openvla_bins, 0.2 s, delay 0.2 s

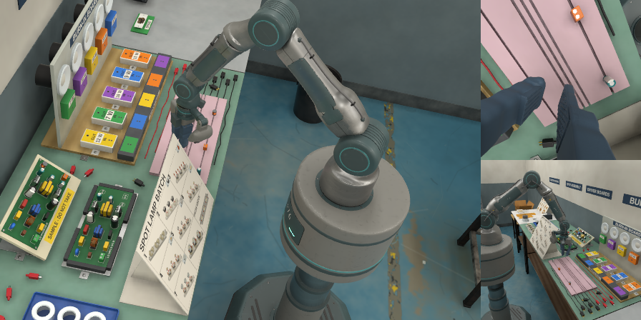R -189 -57 1976, -16 67 72, 56 66 -49, 21. Base. Camera 1523, 15 -67 -73

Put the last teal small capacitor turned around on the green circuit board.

146 150 126 136 88 85 58 128 128 128
